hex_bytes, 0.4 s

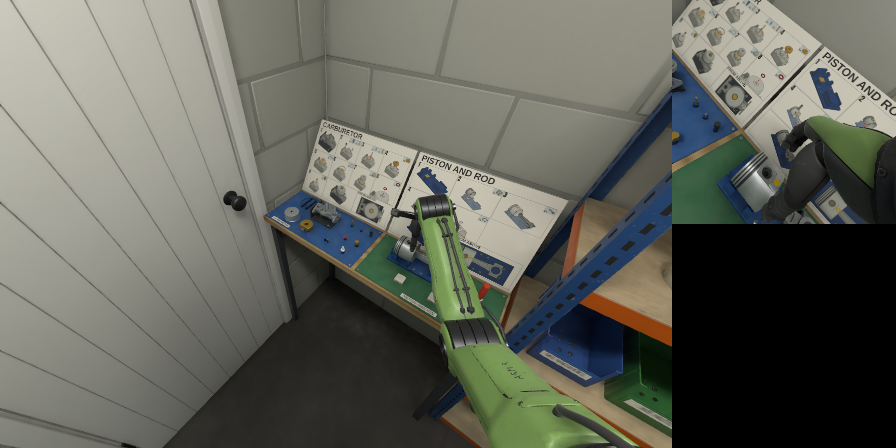R 242 590 563, 0 100 0, 35 0 94, 82, tips 15 -2 125, 23 92 126, 6 97 125, -10 40 66. Base. Camera 703, 0 69 72, 100 0 0

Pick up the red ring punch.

50473087086B7ACA157E88018B68048067408057FF73F801800800800800800800
